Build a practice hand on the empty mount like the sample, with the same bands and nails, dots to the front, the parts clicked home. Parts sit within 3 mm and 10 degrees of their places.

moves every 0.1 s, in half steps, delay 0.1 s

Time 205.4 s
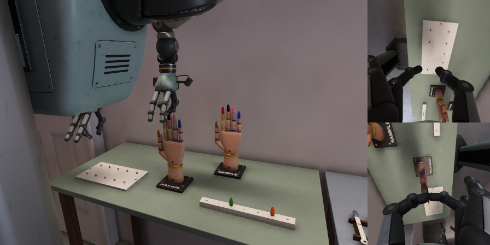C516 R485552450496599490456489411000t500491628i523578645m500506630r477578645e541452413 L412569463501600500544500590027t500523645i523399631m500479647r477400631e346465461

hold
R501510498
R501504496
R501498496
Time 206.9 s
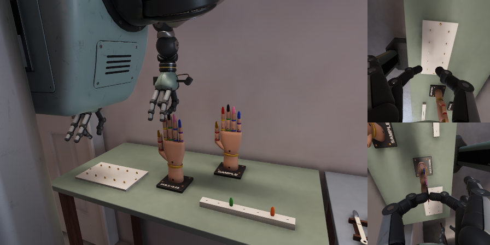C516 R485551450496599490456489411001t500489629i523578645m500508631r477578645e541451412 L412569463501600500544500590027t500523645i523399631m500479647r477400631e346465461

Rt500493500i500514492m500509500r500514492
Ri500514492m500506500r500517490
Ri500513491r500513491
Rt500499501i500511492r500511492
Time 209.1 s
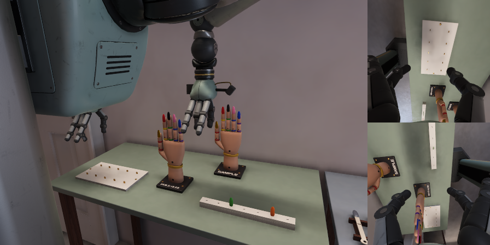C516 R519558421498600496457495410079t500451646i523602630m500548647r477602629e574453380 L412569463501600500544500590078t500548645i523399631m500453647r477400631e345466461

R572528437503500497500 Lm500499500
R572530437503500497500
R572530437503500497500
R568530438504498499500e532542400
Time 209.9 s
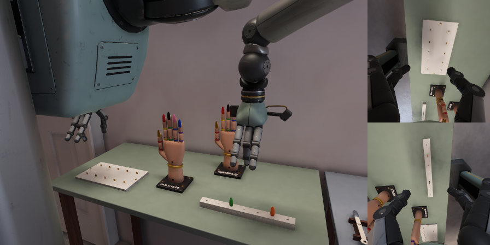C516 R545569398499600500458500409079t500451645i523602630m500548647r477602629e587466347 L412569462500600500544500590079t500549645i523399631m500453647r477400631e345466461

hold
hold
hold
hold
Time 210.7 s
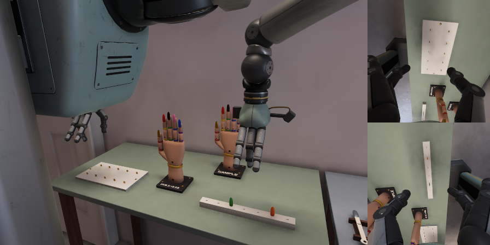C516 R546569398500600500457500410079t500451645i523602630m500548647r477602629e587466346 L412569463500600500544500590079t500549645i523399631m500453647r477400631e345466461

hold
hold
hold
hold
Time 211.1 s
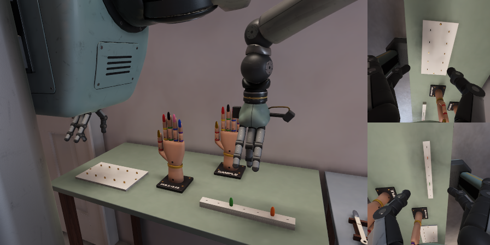C516 R546569398500600500457500410079t500451645i523602630m500548647r477602629e587466346 L412569463500600500544500590079t500549645i523399631m500453647r477400631e345466461

hold
hold
hold
hold
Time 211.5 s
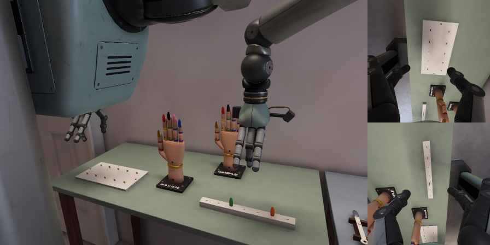C516 R546569398500600500457500410079t500451645i523602630m500548647r477602629e587466346 L412569463500600500544500590079t500549645i523399631m500453647r477400631e345466461

done
